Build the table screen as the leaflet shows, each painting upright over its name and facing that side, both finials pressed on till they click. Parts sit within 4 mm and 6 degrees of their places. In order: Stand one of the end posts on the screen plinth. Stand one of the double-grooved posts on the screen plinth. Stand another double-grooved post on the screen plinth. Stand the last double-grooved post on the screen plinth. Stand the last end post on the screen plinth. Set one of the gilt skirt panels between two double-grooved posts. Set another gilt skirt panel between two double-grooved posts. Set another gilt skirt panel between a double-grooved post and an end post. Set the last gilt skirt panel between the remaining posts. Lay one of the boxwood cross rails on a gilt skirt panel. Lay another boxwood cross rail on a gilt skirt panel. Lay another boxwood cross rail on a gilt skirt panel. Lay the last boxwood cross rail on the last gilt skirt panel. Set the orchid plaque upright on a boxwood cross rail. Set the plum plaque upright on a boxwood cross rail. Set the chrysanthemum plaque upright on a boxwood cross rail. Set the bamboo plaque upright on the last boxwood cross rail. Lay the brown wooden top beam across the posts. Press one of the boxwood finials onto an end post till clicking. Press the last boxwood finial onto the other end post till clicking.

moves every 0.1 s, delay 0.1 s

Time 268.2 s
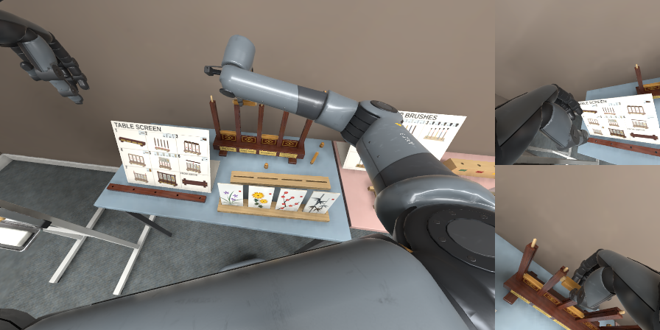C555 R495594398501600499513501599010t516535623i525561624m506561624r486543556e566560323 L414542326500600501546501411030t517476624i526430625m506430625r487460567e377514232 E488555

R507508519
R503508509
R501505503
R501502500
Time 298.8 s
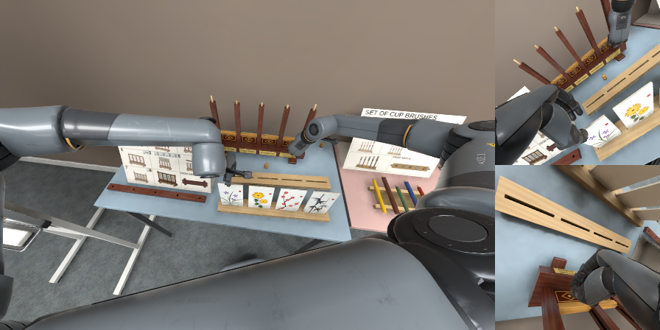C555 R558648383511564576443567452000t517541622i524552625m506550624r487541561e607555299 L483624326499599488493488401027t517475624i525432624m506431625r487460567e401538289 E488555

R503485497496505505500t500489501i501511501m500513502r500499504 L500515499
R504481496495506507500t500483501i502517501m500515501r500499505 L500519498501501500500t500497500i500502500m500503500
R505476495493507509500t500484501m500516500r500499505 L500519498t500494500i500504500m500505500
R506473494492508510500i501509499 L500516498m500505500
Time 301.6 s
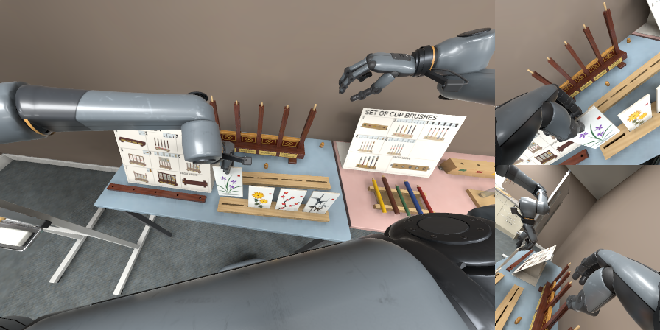C555 R575566364454588514417452528031t517523624i526570624m506570624r487540567e618521268 L483607325499599489492489401000t516460623i524445624m506446625r487458557e398529285 E488555

hold
hold
hold
hold
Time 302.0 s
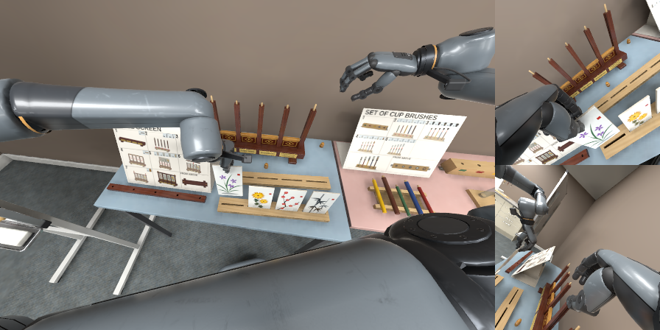C555 R575566363454588514417452528031t517523624i526570624m506570624r487540567e618521268 L483607325499599489492489401000t516460623i524445624m506446625r487458557e398529285 E488555

hold
L499500500
hold
hold
hold
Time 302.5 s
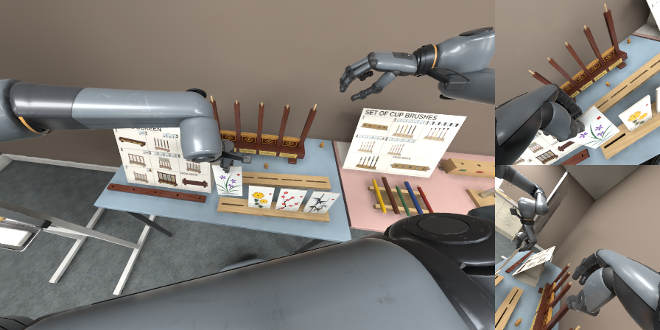C555 R575566363454588514417452528031t517523624i526570624m506570624r487540567e618521268 L482607325499599489492489401000t516460623i524445624m506446625r487458557e398529285 E488555

B504500500
B516500500
L500500501 B531500500
B539500500
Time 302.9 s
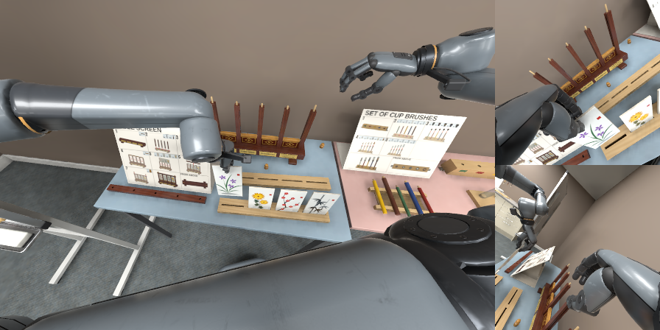C555 R574565364454587514417451527031t517523624i526570624m506570624r487540567e617521272 L482606326499599490492490401000t516460623i524445624m506446625r487458556e397529290 E488555

B536500501
B524500501
R501497494501500500500
L502495488501500500500
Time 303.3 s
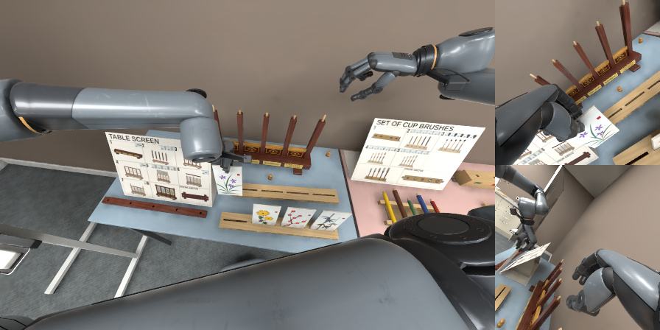C556 R575567362454588512417452528031t517523624i526570624m506570624r487540567e619520263 L483608324499599488492488401000t516460623i524445624m506446625r487458556e399529280 E488555

hold
Lt507468483i499517492r500499500
hold
hold
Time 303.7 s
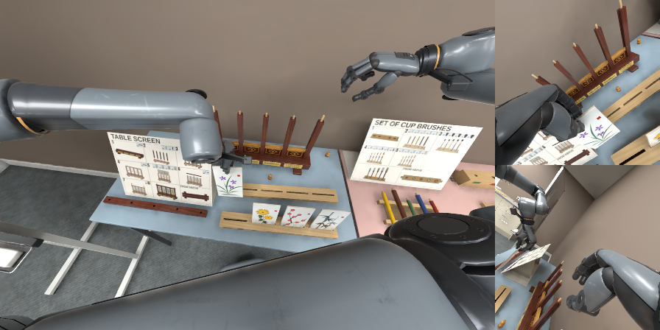C555 R575565363454587515417452527031t517523624i526570624m506570624r487540567e618520270 L483606325499599490492490401000t517460623i524445624m506446625r486458556e398529288 E488555

hold
hold
hold
hold
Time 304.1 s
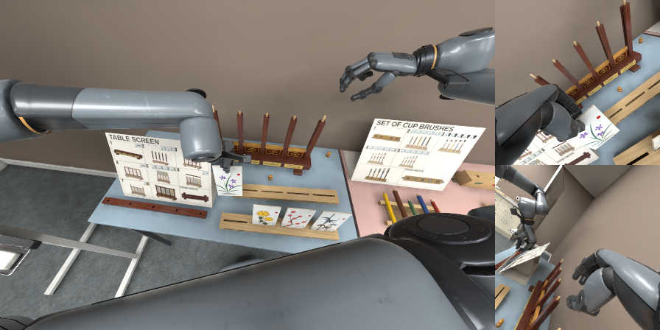C555 R575566363454588514417452528031t517523624i526570624m506570624r487540567e618521266 L482607325499599488492488401000t517460623i524445624m506446624r486457556e398529283 E488555

L502494503501500500500
L503491514501501500500
L507485523502501500500
L510477528504501500500t505469484m500516491
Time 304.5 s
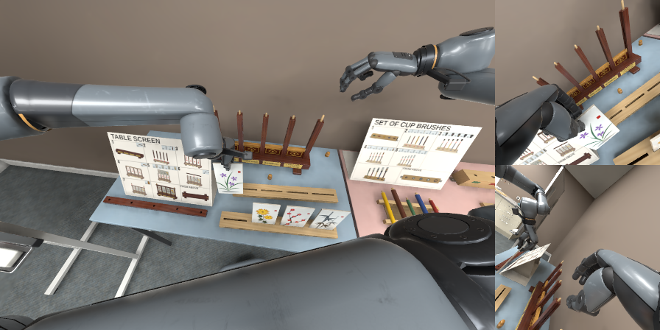C555 R575566363454588514417452528031t517523624i526570624m506570624r487540567e618521268 L483604329499599490491490401000t517460623i524445624m506446624r486457556e400528286 E488555

L512470530505502500500
L513468532504502499500
L513468535504501499500
L512469537503501500500
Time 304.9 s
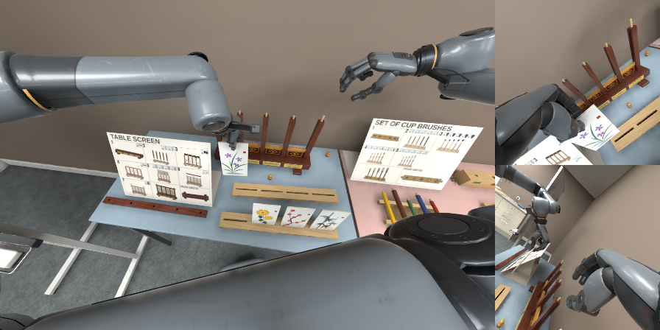C555 R574566363454588514417452527031t517523624i526570624m506570624r487540567e618521268 L489591344499600496489496401000t517460623i524444624m506446624r486457556e405525290 E488555

L513468538503501500500
L513468537503501499500
L513468535503501499500
L513468535
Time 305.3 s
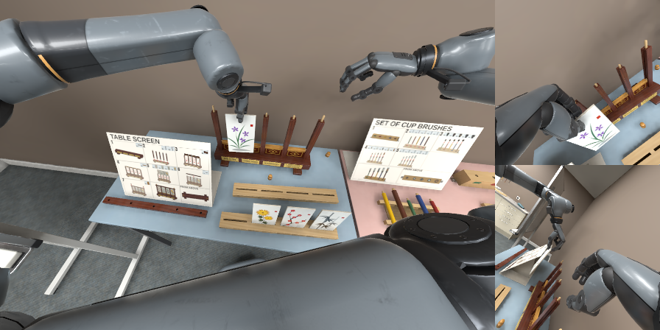C555 R575566363454588514417452528031t517523624i526570624m506570624r487540567e618521267 L494577360499600500487500401000t517460623i524444624m506446624r486457556e414522293 E488555

L513468536502501500500
L513469536
L512470535502500500500
R500500500 L511473533
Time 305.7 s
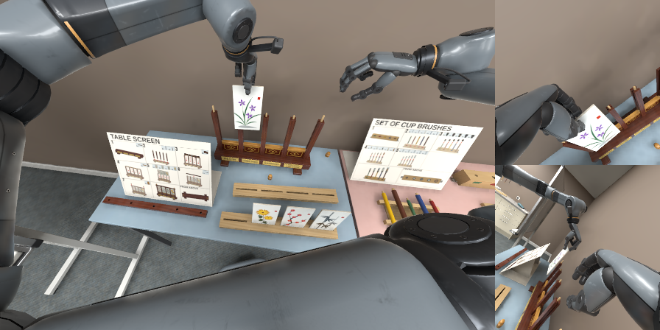C555 R575566363454588514417452528031t517523624i526570624m506570624r487540567e618521268 L500564376499600501486501401000t517460623i524444624m506446624r486457556e427520298 E488555

L509482526
L507491518
L503498510
L501502504
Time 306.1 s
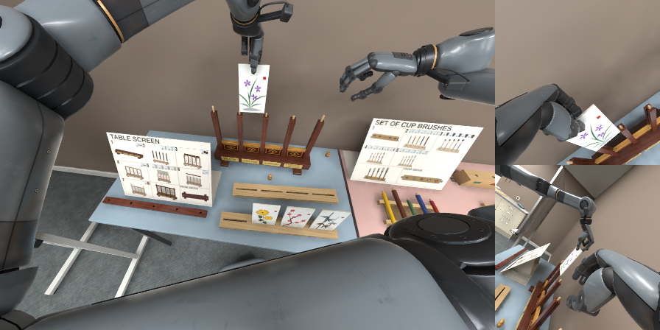C555 R574566363454588514417452528031t517523624i526570624m506570624r487540567e618521268 L504557386499600501486501401000t517460623i524444624m506446624r486457556e437521300 E488555

hold
hold
L500500499
hold
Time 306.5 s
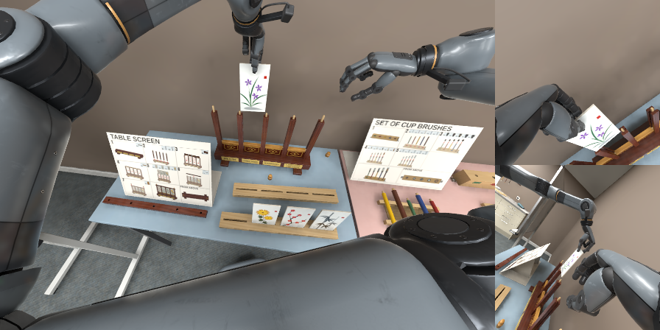C555 R575566363454588514417452528031t517523624i526570624m506570624r487540567e618521268 L504558387499600502486502401000t517460623i524444624m506446624r486457556e437521300 E488555

hold
hold
hold
hold
L498500500501502498500t504469484i498519491
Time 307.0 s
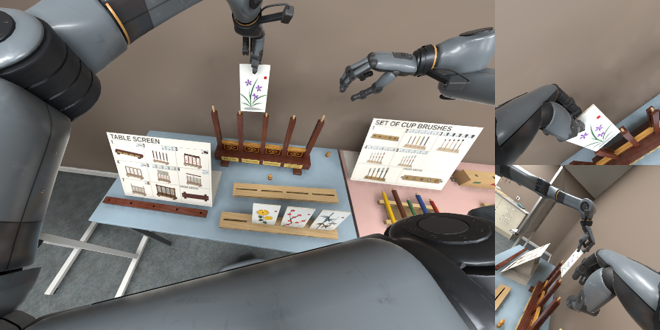C555 R575566363454588514417452528031t517523624i526570624m506570624r487540567e618521268 L504558387499600502486502401000t517460623i524444624m506446624r486457556e437521300 E488555

L496501501501504497500
L493503502501504496500
L493506502501504495500
L494505501501503496500
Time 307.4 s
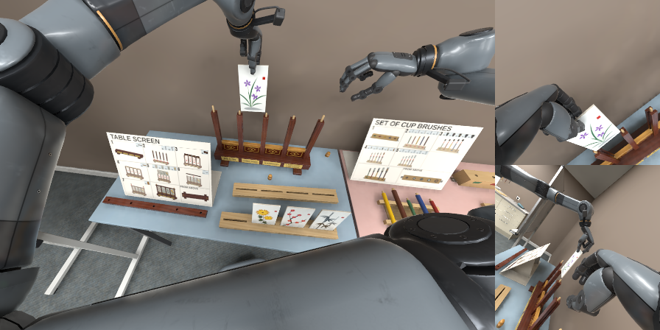C555 R575566363454588514417452528031t517523624i526570624m506570624r487540567e618521268 L502560388505600504481505402000t517460623i524445624m506446624r486457556e432524300 E488555

L495503500500501497500
hold
hold
hold
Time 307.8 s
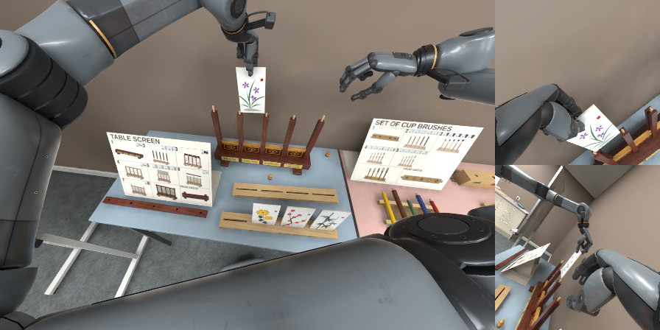C555 R575566363454588514417452528031t517523624i526570624m506570624r487540567e618521268 L501561388508600504480506402000t517460623i524445624m506446624r486457556e429525300 E488555

hold
hold
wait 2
L500500499
L501503499500499500500
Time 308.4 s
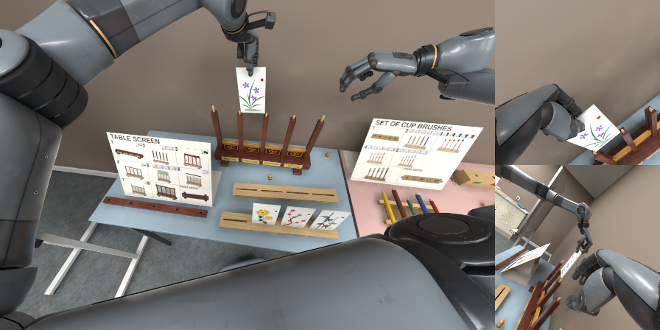C555 R575566363454588514417452528031t517523624i526570624m506570624r487540567e618521268 L501561388508600504480505402000t517460623i524445624m506446624r486457556e429525300 E488555

L501505499
L501504499501499500500
L500504499
L498503499
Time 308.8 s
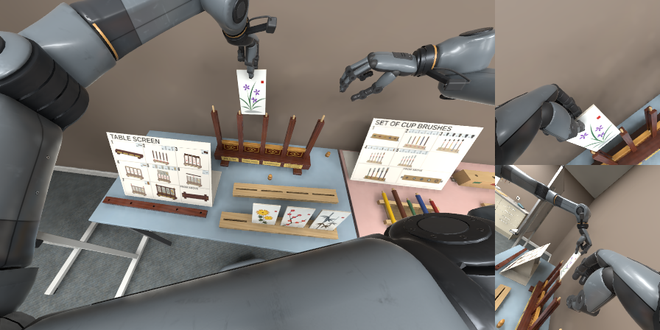C555 R574566363454588514417452528031t517523624i526570624m506570624r487540567e618521268 L501563388508600505481506402000t517460623i524445624m506446624r486457556e429526300 E488555

L497503500
L497503500
L499504500
L502504499500500501500
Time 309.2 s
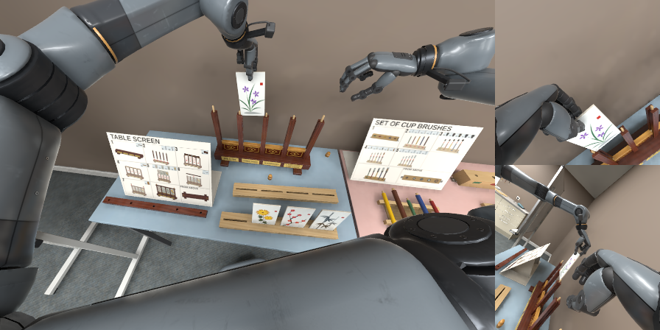C555 R575566363454588514417452528031t517523624i526570624m506570624r487540567e618521268 L500565388508600505482506402000t517460623i524445624m506446624r486457556e428526300 E488555

L504504499500500502500
L504502499500500502500
L503500499
L500499499501500501500
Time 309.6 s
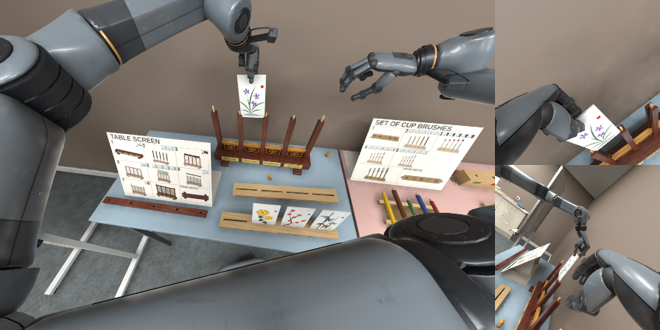C555 R574566363454588514417452528031t517523624i526570624m506570624r487540567e618521268 L502567388506600505481506402000t517460623i524445624m506446624r486457556e430527300 E488555

L499499500
hold
hold
L501501499
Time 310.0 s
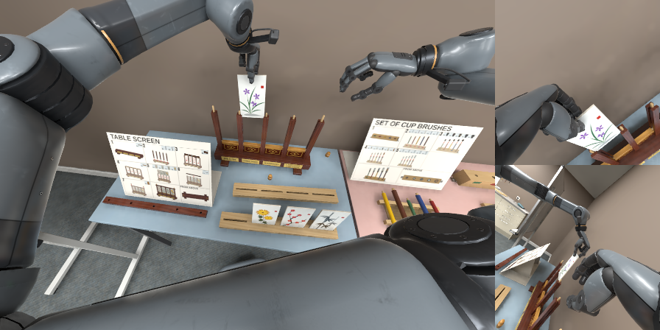C555 R575566363454588514417452528031t517523624i526570624m506570624r487540567e618521268 L502567388505600505481506402000t517460623i524445624m506446624r486457556e430526300 E488555

L502503499500500501500
L503510499500500502500
L504519499500500502500
L503529499500500502500
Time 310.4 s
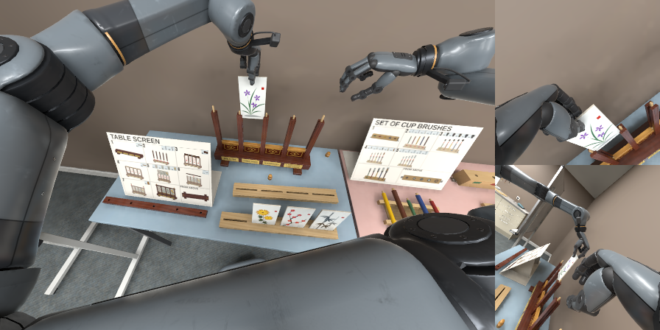C555 R575566363454588514417452528031t517523624i526570624m506570624r487540567e618521268 L502569388504600505481506402000t517460623i524445624m506446624r486457556e431527300 E488555

L501536500
L501541500
L500544500t504470485
L500543500
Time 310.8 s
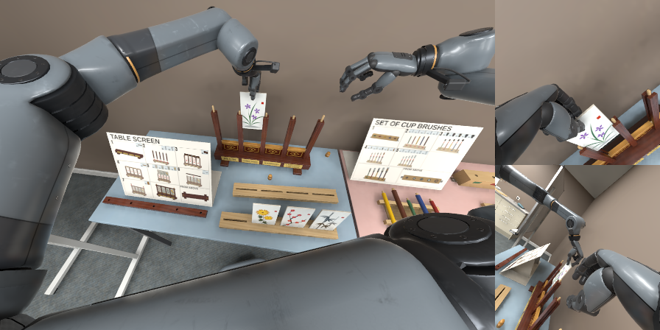C555 R575566363454588514417452528031t517523624i526570624m506570624r487540567e618521268 L503587388502600505481505402000t517460623i524445624m506446624r486457556e432535302 E488555

L500540500
L500532500
L500523500t504471486m500515492
L499514499t502486495i499509497m500507497
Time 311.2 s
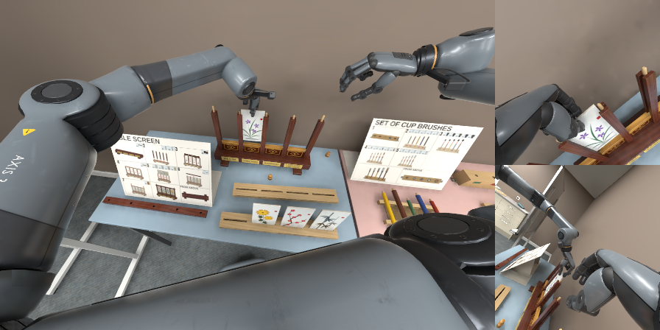C555 R575566363454588514417452528031t517523624i526570624m506570624r487540567e618521268 L503603388502600505481505402000t517460623i524445624m506446624r486457556e433541302 E488555

L500507499t500501500i500499500m500501500
Lm500499500
Lt500501500i500498500m500498500
L499500500t500501500i500498500m500498500
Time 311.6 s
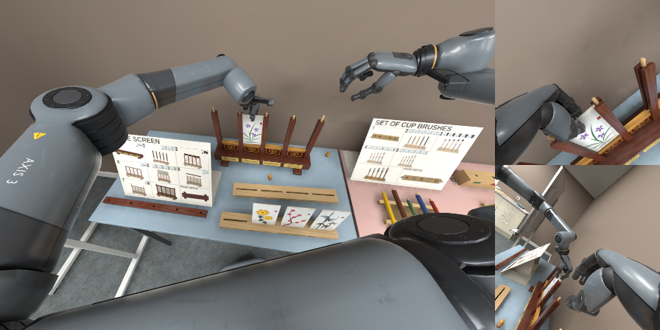C555 R575566363454588514417452528031t517523624i526570624m506570624r487540567e618521268 L504607388502600505481506402002t517463624i524443625m506445625r486457556e434543303 E488555

Lt500502499i500497499m500497499
Lt500509500i501493500m500492500r500502504
Lt500508500i501494500m500493500r500501505
Lt500506500r500501505
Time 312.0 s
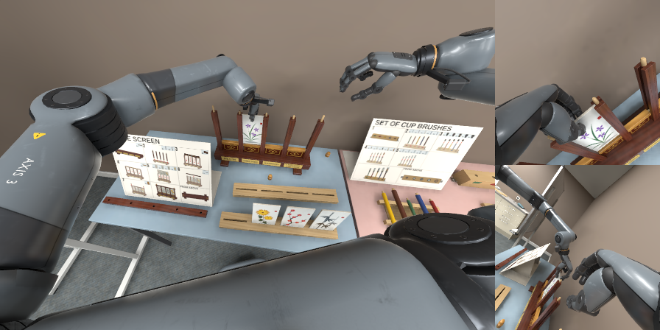C555 R575566363454588514417452528031t517523624i526570624m506570624r487540567e618521268 L503607388502600505481506402009t517465623i525440624m506441624r486457557e434543303 E488555

Lr500501506
L500499499
L500494497r500501504
L501486495
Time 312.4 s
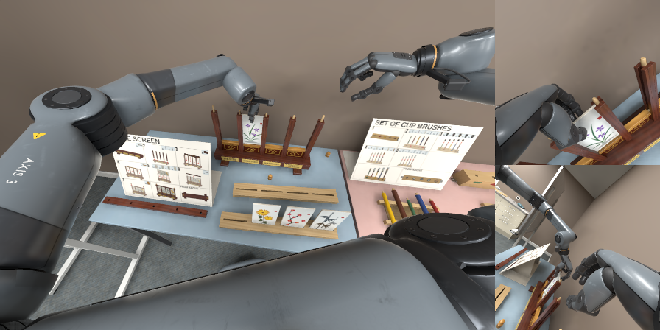C555 R574566363454588514417452528031t517523624i526570624m506570624r487540567e618521268 L503606388502600505481505402019t517471623i525435624m506436625r487459565e433542302 E488555

L502479492
L504476489
L508482480
L513489470t500503500i500497500m500497499
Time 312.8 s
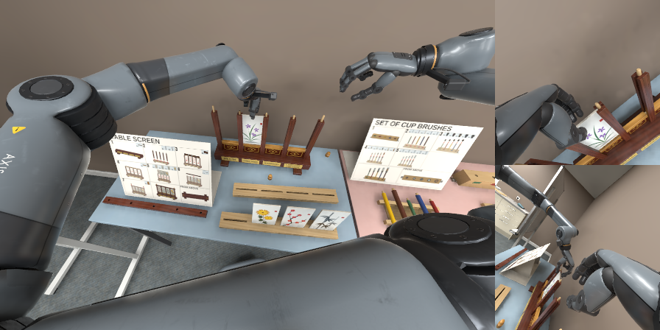C555 R575566363454588514417452528031t517523624i526570624m506570624r487540567e618521268 L505598384502600506481506402019t517471623i525435624m506436625r487460566e430536302 E488555

L517500461499499500500t500504500i500496500m500496499
L521509455498499500500m500496500
L524514452497499501500
L525515452
